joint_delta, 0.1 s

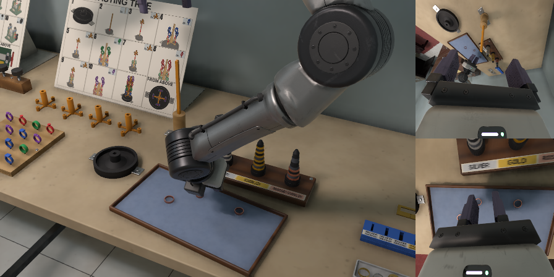R joints -26 33 -71 86 -65 -57 -63, 12 -191 61, 60 -2 -80, -2 -100 0, 29. L joints 23 20 -62 118 46 -102 117, 279 13 319, -20 -18 -96, 67 -74 0, 94. Torso joints 728. Base. Camera -669 -430 670, 77 27 -57, 34 -94 0

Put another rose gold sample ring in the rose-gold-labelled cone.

R495439492462490483485500 B500500500
